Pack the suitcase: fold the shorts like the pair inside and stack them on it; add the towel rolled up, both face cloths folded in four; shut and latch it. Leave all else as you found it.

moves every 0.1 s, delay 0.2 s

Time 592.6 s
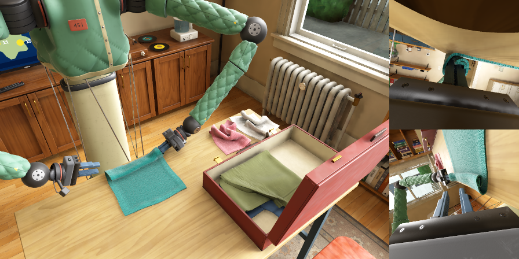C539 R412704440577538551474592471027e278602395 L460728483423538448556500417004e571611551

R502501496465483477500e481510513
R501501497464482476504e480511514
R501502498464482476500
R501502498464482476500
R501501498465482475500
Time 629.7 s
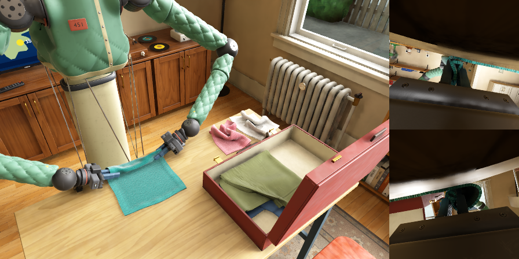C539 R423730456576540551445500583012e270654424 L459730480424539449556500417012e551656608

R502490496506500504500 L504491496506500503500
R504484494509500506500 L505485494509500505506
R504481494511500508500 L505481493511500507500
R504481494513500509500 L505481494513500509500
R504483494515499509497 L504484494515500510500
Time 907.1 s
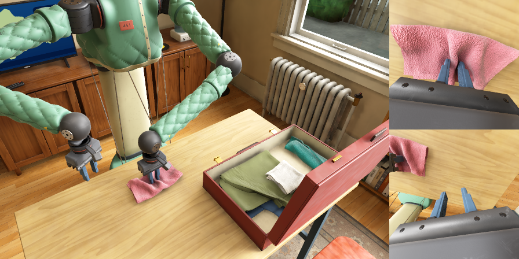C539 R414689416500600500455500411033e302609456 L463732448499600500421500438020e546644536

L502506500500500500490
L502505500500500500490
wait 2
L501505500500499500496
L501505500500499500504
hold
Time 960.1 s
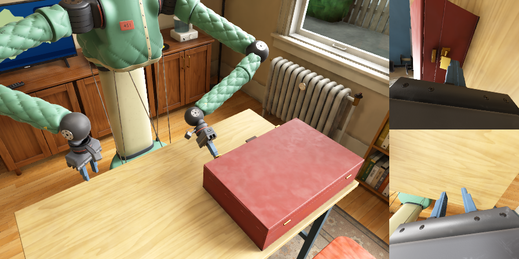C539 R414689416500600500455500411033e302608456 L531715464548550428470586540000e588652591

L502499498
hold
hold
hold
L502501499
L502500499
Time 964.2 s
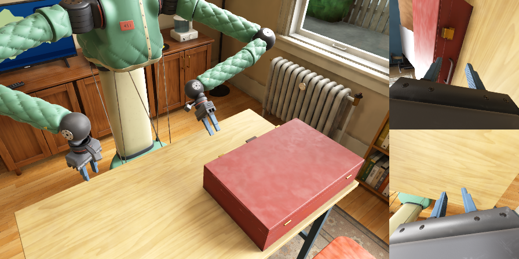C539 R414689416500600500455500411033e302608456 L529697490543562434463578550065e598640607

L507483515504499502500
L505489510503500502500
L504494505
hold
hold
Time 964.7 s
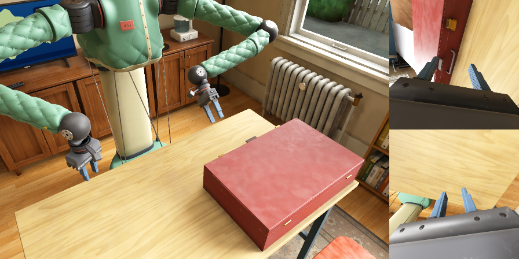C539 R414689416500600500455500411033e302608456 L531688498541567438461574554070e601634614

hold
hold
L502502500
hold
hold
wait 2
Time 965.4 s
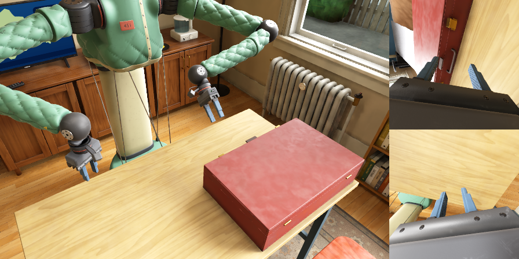C539 R414689416500600500455500411033e302608456 L531688498541567438461574554070e601634614

hold
hold
hold
hold
hold
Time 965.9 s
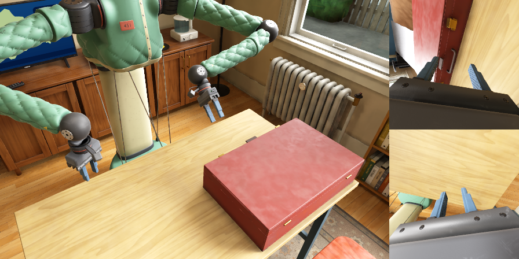C539 R414689416500600500455500411033e302608456 L531688498541567438461574554070e601634614

done
